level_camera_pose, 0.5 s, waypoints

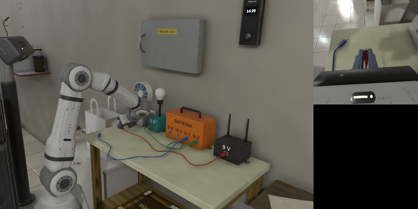R -184 491 1317, -55 62 56, 71 0 70, 11. Camera 551, 1 27 96, 100 -2 0
R454623579445562556571500570011

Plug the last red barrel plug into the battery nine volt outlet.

R475617573486562577598500518000
